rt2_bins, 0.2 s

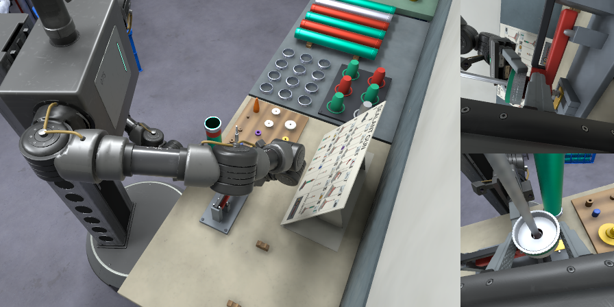R 451 -40 111, -72 40 -57, 48 88 1, 65. L 401 -55 79, 90 -43 0, 0 0 -100, 0. Base. Camera 472 -693 1109, -4 58 -82, 100 4 -2

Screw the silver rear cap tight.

0 126 128 127 127 128 86 116 128 128 128 128 128 128 255 128 128 128
